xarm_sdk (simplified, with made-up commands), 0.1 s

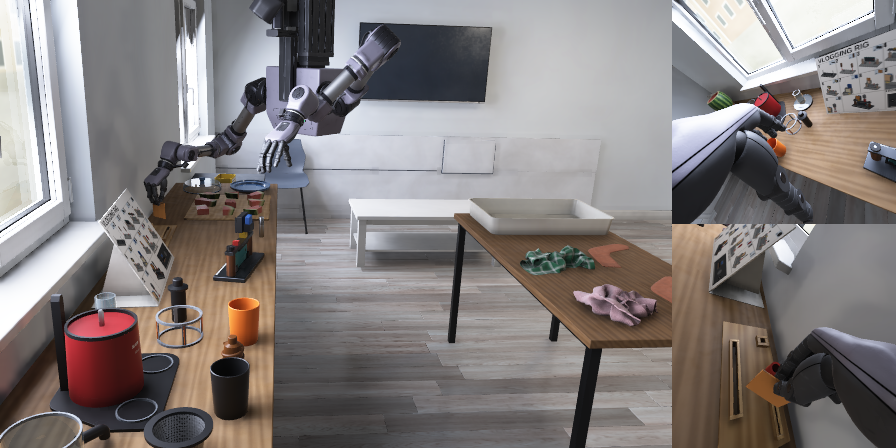R 421 -420 135, -1 -1 -100, 99 15 -1, 0, tips 15 41 124, 21 53 126, 5 53 125, -12 42 56, -28 40 51. L 517 347 406, 0 0 -100, -100 0 0, 96, tips 15 12 123, 26 -105 124, 5 -106 125, -16 -106 122, -40 -102 103. Base. Camera 1778 1603 743, -75 -60 -28, -63 77 3
right.set_servo_cartesian([421.1, -420.4, 135.4, -179.7, 0.3, 98.8])
right.set_gripper_position(0)
right.move_thumb(15.0, 40.7, 124.3)
right.move_index(20.9, 53.0, 125.7)
right.move_middle(5.0, 53.2, 125.1)
right.move_ring(-11.7, 41.8, 56.3)
right.move_little(-27.6, 39.5, 51.5)
left.set_servo_cartesian([517.0, 347.0, 406.1, -180.0, 0.0, -90.0])
left.set_gripper_position(850)
left.move_thumb(15.0, 12.0, 123.1)
left.move_index(25.9, -105.4, 124.4)
left.move_middle(5.0, -106.2, 125.3)
left.move_ring(-16.1, -106.3, 121.7)
left.move_little(-39.7, -102.0, 103.2)
base.move(0.0, 0.0, 0.0)

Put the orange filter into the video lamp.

right.set_servo_cartesian([420.1, -407.9, 139.5, -180.0, -0.1, 110.5])
right.move_thumb(17.0, 55.1, 119.1)
right.move_index(20.0, 43.5, 121.9)
right.move_middle(5.0, 46.9, 121.2)
right.move_ring(-11.5, 41.8, 56.2)
right.move_little(-27.5, 40.0, 51.1)
base.move(0.0, 0.1, 0.0)
